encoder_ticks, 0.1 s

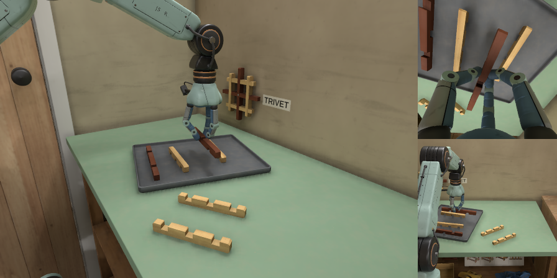R joints 15 33 75 4 63 11, 551 -141 80, -1 1 -100, 89 -45 -1, 7, tips 0 -19 146, 8 5 143, -3 6 145. Torso joints 166. Camera 127 -696 332, 58 73 -35, 78 -62 0
2213,2418,2896,2090,2762,2172,7,0,-19,146,8,5,143,-3,6,145,166

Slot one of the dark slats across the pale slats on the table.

2269,2398,2937,2106,2755,2205,12,0,4,134,-13,-8,127,19,-13,124,166
